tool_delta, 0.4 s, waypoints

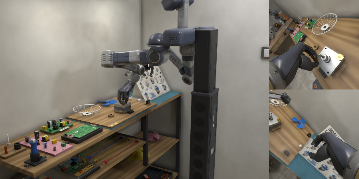R 88 434 2172, 0 100 0, -94 0 35, 29, tips 15 25 124, 24 69 125, 6 69 125, -10 41 66, -21 39 59. L -80 563 1903, 0 100 0, 80 0 59, 15, tips 15 -32 124, 24 -62 125, 6 -62 125, -10 -40 66, -21 -39 59. Base. Camera 1476, 0 24 97, 100 2 0

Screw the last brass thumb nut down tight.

R501500500500500500501t500501500i500500501m500500500r500500500l499500500 L500499500500500588485t502481493i499509497m500508496r500500496l501499496 B500500500
